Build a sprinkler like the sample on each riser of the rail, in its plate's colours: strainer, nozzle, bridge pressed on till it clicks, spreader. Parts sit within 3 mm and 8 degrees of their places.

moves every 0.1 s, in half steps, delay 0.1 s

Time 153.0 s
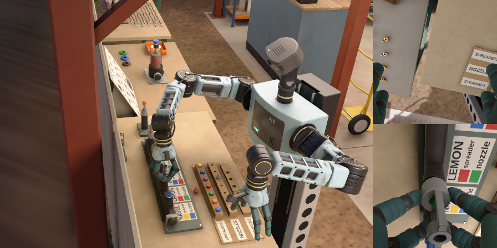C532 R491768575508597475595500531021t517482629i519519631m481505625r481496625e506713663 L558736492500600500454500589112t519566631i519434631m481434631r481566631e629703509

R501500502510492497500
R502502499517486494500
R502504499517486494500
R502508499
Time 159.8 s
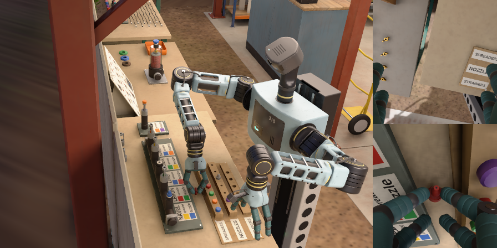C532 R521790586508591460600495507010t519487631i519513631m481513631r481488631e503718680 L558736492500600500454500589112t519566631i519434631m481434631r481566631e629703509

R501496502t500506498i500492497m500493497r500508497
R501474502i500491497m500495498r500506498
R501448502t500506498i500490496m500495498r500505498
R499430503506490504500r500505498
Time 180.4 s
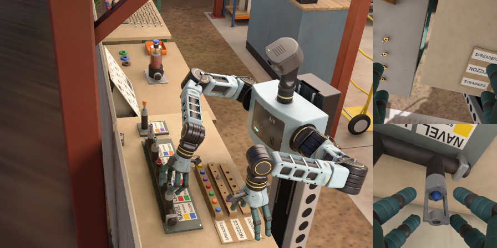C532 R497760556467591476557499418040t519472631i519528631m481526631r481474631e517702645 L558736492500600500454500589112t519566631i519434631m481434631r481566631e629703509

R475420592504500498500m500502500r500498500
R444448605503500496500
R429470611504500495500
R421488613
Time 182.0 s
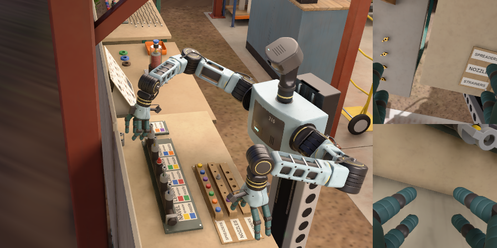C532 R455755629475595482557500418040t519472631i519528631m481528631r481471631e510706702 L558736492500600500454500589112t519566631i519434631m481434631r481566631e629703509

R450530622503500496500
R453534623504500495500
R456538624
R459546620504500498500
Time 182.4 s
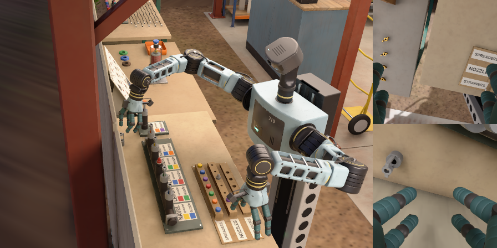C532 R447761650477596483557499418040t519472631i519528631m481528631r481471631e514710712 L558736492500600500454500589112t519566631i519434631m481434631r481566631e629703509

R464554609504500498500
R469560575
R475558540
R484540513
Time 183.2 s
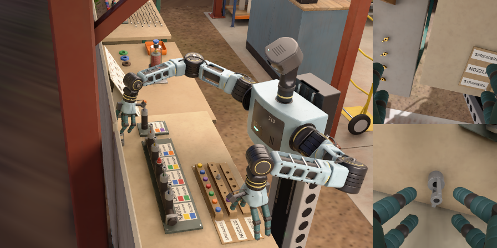C532 R439774668479597485557500418040t519472631i519528631m481528631r481471631e515717717 L558736492500600500454500589112t519566631i519434631m481434631r481566631e629703509

hold
hold
R502498499
R503498496
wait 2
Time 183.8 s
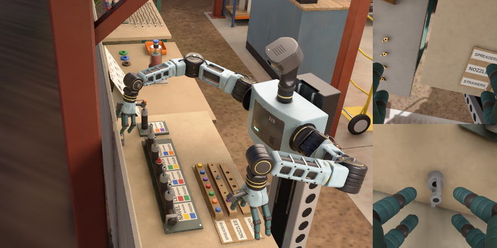C532 R439774667479597485557500418040t519472631i519528631m481528631r481471631e515717717 L558736492500600500454500589112t519566631i519434631m481434631r481566631e629703509

R503498501
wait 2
R493514495
R485532488e481498472
R477550481
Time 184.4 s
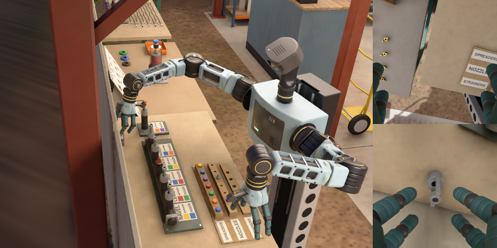C532 R438775667479597485557500418040t519472631i519528631m481528631r481471631e515717717 L558736492500600500454500589112t519566631i519434631m481434631r481566631e629703509

R475558482
R479558486
R488554490
R495546496
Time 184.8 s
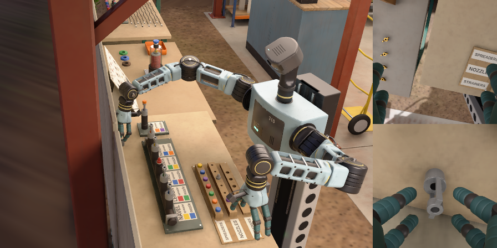C532 R434785664479597485557500418040t519472631i519528631m481528631r481471631e511718711 L558736492500600500454500589112t519566631i519434631m481434631r481566631e629703509

R499536498
R502522499
hold
R503502501
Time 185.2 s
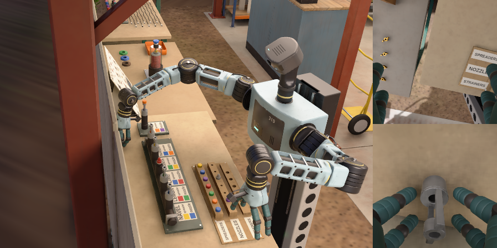C532 R433791663479597485557500418040t519472631i519528631m481528631r481471631e510721709 L558736492500600500454500589112t519566631i519434631m481434631r481566631e629703509

Rt500506500i500495500m500494500r500506500
Rt500504499i500494499m500494499r500506499
Rt500518494i500472490m500472490r500528490
Rt500505500i500496500m500496500r500505500
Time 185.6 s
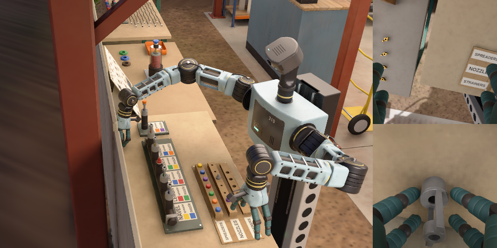C532 R433791663479597485557500418030t519477630i519523630m481523630r481477630e510721709 L558736492500600500454500589112t519566631i519434631m481434631r481566631e629703509

Rt500497502i500504502m500499502r500501502
Rt500511497i500482494m500490497r500510497
Rt500528486i500458475m500464477r500535477
Rt500539473i500448454m500454455r500546455
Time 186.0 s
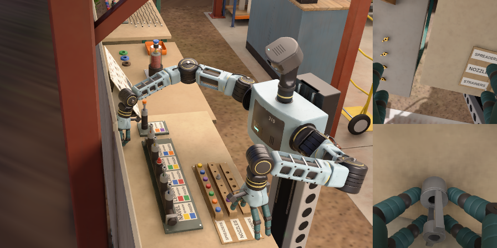C532 R433791663479597485557500418023t519480630i519519630m481509628r481491628e510721709 L558736492500600500454500589112t519566631i519434631m481434631r481566631e629703509

R501494502t500537475i500450455m500464464r500537464
R503474501500498500500t499539475i500447451m500462462r500538462
R504446498500494500500t499538475i500447450r500538461
R508416494500482500500
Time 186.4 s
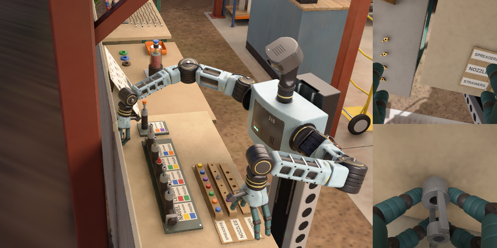C532 R433789663479597485557500418021t519482629i519519630m481504625r481495625e510720709 L558736492500600500454500589112t519566631i519434631m481434631r481566631e629703509

R515396486500470500500
R524390472500460500500
R534396460500456500500
R541410449500454500500
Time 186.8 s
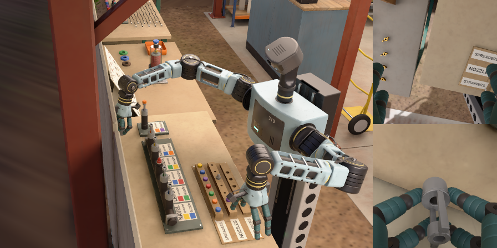C532 R436772660481596482571500429021t518482629i519519630m481504625r481495625e511716710 L558736492500600500454500589112t519566631i519434631m481434631r481566631e629703509

R548424441500454500500
R553440437500454500500e496476484
R556450433499454498500e497476481
R558460434499454498500
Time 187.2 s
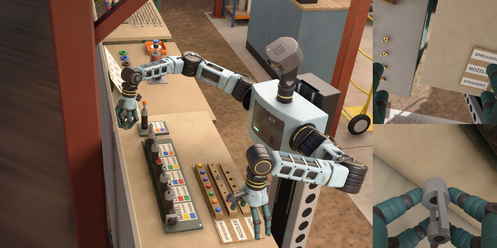C532 R443760650487597477587501451021t518482629i519519630m481504625r481495625e512712710 L558736492500600500454500589112t519566631i519434631m481434631r481566631e629703509

R558466434499454498500
R560470433500454500500
R557474432500454500500
R559478431500454500500
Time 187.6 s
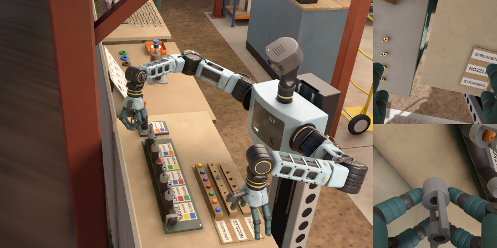C532 R453754638493597475597500476021t518482629i519519630m481504625r481495625e511709707 L558736492500600500454500589112t519566631i519434631m481434631r481566631e629703509

R561480430499454498500
R563482429499454498500
R564484431499454498500
R564486429500454500500
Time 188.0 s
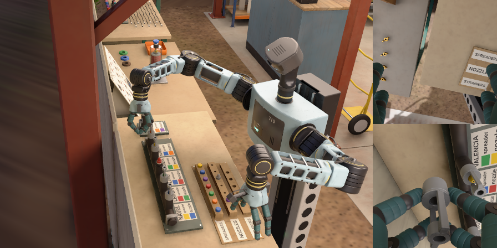C532 R463751626501597474600500503021t518482629i519519630m481504625r481495625e509707702 L558736492500600500454500589112t519566631i519434631m481434631r481566631e629703509

R566490428500454500500
R568492422500454500500e490488446
R571500419500454500500t500537476i500447449m500462461e492486441
R572512418499456498500
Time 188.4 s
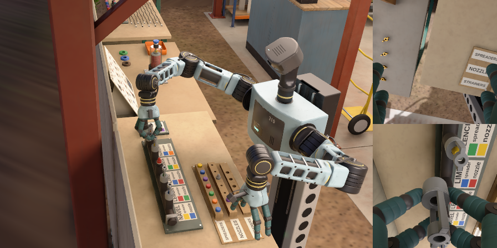C532 R474749613508597476595500530021t518482629i519519630m481504625r481495625e508706694 L558736492500600500454500589112t519566631i519434631m481434631r481566631e629703509

R570528421499460498500
R552544444497468499500
R531550468498480501500
R513538491498490501500
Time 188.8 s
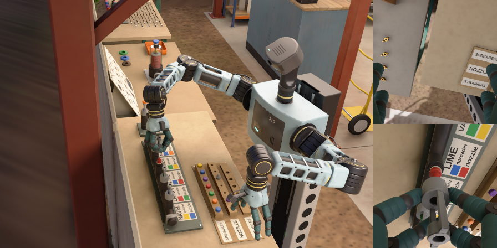C532 R485754600513597478586500551021t518482629i519519630m481504625r481495625e506705684 L558736492500600500454500589112t519566631i519434631m481434631r481566631e629703509

hold
hold
Ri500447448
hold
hold
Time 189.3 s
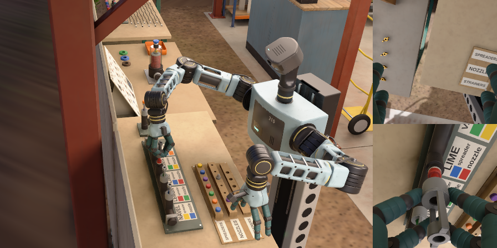C532 R486758599514597478585500553021t518482629i519519630m481504625r481495625e505707683 L558736492500600500454500589112t519566631i519434631m481434631r481566631e629703509

hold
R500500504
hold
R500500504
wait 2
R500500504503500496500
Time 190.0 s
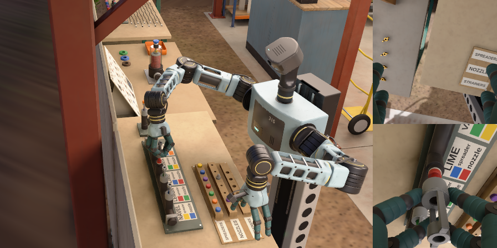C532 R486758599514597478585500553021t518482629i519519630m481504625r481495625e505707684 L558736492500600500454500589112t519566631i519434631m481434631r481566631e629703509

R499500503505500493500
R501510502505500493500
R501520502
R502530504501500497500t500537477i499447447
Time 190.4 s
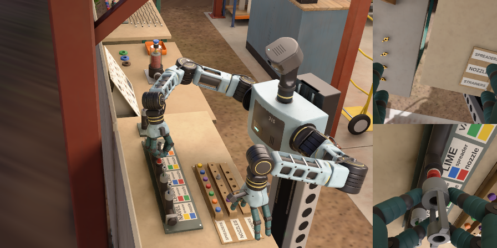C532 R486759600517597481585496553021t518482629i519519630m481504625r481495625e505708682 L558736492500600500454500589112t519566631i519434631m481434631r481566631e629703509

R502532504
R502532504
R501532502
R501530502
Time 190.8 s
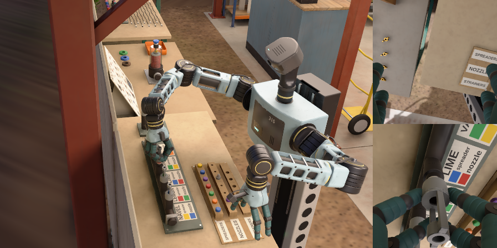C532 R486765600518597481585495553021t518482629i519519630m481504625r481495625e505710682 L558736492500600500454500589112t519566631i519434631m481434631r481566631e629703509

R501530502
R501528502
R502528504
R502530504
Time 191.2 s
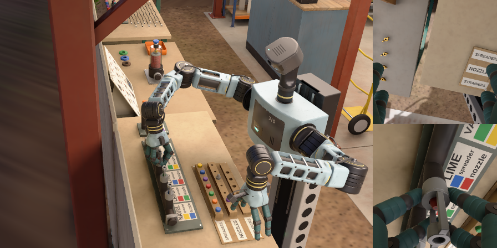C532 R486769600518597481585495553021t518482629i519519630m481504625r481495625e504712682 L558736492500600500454500589112t519566631i519434631m481434631r481566631e629703509

R502536504
R499536503t501539474i500448451
hold
hold
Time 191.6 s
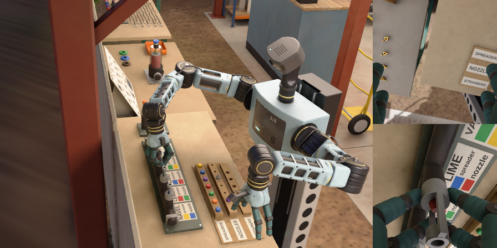C532 R486770599516597481585496553021t519482629i519519630m481504625r481495625e504713681 L559736492500600500454500589112t519566631i519434631m481434631r481566631e629703509

R500528504
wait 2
R501516506
R501504506
R500496504
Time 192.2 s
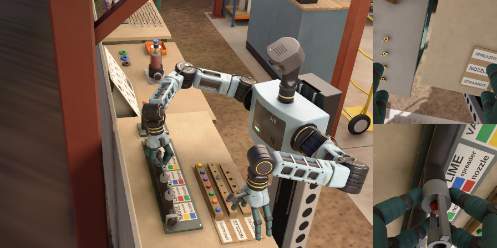C532 R486770599516597481585496553021t519483628i519520630m481504625r481495625e504713681 L558736492500600500454500589112t519566631i519434631m481434631r481566631e629703509

R501492506
R503492505
R503492505
hold
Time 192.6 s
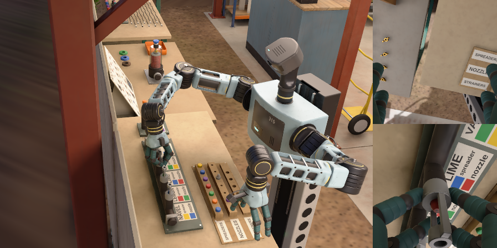C532 R486770599518597481584495553021t519483628i519520630m481504625r481495625e504713682 L558736492500600500454500589112t519566631i519434631m481434631r481566631e629703509

hold
R503496505t499521491i500465482m500477484r500523484
R503498505t500501500i500501500m500501500r500501500
Rt500498500i500502500m500502500r500498500
Rt500497500i500504500m500503500r500496500
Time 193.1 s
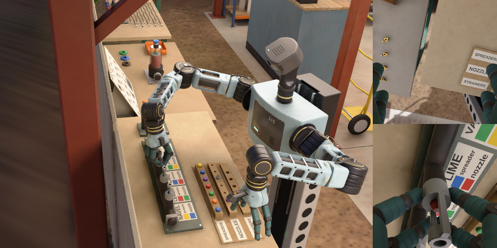C532 R486770599518596481585495553023t519481629i519521631m481505626r481494626e504713682 L558736492500600500454500589112t519566631i519434631m481434631r481566631e630703509

Rt500493500i500507500m500513502r500487502
R498496505t500490501i500506500m500516503r500484503
R492472515498500505500t500492502m500516504r500485504
R486444530496500509500t500502502i500496500m500506503r500495503
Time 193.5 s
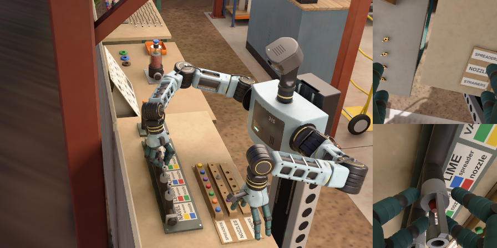C532 R486770600518597481585495553037t519474629i519527631m481516628r481484628e504713682 L558736492500600500454500589112t519566631i519434631m481434631r481566631e629703509

R484416540493500508500t499504501i500496500m500501502r500499502
R491404543493502504500t499505500i500496500e513466538
R525414532492502497500i500499500m500501500r500499500e515466537
R566438518493504495500t500509497i500486496m500487496r500513496e514476540
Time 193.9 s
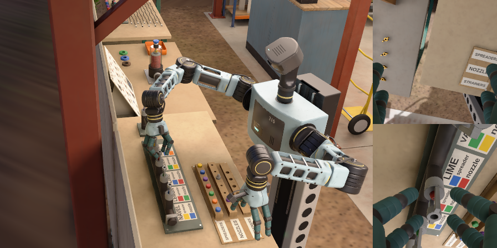C532 R483758605514596477585500553034t518474631i519524631m481522631r481478631e506709688 L558736492500600500454500589112t519566631i519434631m481434631r481566631e629703509

R603472512489504492500t500503500i500497500m500499500r500501500e513494552
R621502516488506490500t500510497i500485495m500484495r500516495e514508562
R627526532486506489500t500498502i500504502m500505502r500495502
R623540547486508489500
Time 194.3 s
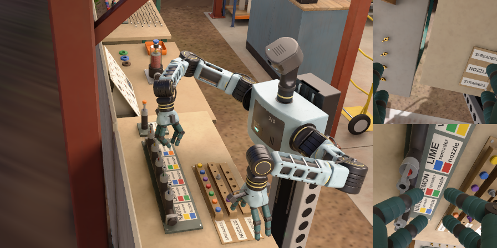C532 R497751607516595472586501550019t518481630i519516629m481515629r481485629e508706697 L558736492500600500454500589112t519566631i519434631m481434631r481566631e629703509

R612554564486508489500
R600564572486506489500
R582582568486506491500
R566594554488504490500
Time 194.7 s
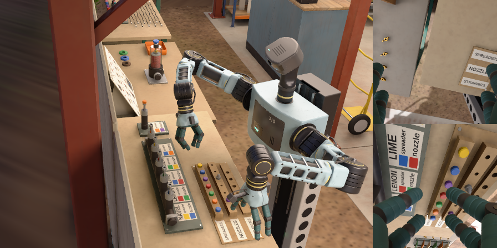C532 R516759616518591462589501546026t518478631i519521631m481521631r481480631e514712713 L558736492500600500454500589112t519566631i519434631m481434631r481566631e629703509

R544594529492504493500
R527580509
R514550497
R508524498499500498500
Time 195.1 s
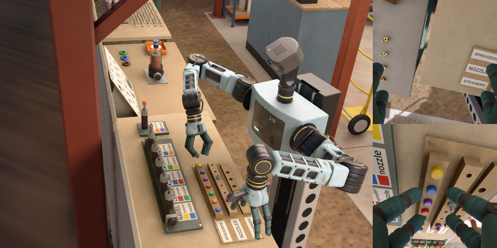C532 R525774622521588457590500544027t518478632i519521631m481521631r481479631e519720722 L558736492500600500454500589112t519566631i519434631m481434631r481566631e629703509

hold
hold
hold
R504516494e491494487
